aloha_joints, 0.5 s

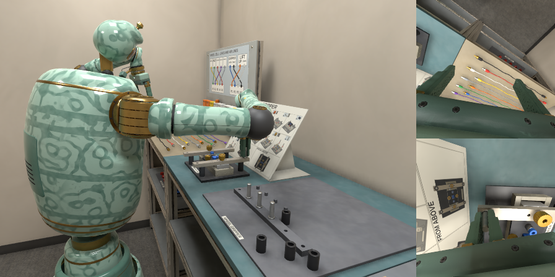R joints 95 38 -79 92 -135 120 108, 548 -199 83, 0 0 -100, -100 9 0, 11. L joints 155 70 -107 128 157 -123 101, 377 299 273, 21 0 -98, -1 100 0, 110. Torso joints 254. Base. Camera -214 -864 388, 63 74 -24, 76 -65 0
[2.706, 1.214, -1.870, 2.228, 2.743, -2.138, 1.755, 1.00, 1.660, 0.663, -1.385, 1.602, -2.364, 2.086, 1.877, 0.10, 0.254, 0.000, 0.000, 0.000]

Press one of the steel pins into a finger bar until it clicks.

[2.707, 1.215, -1.870, 2.228, 2.745, -2.139, 1.756, 1.00, 1.668, 0.661, -1.387, 1.605, -2.362, 2.093, 1.876, 0.00, 0.254, 0.000, 0.000, 0.000]
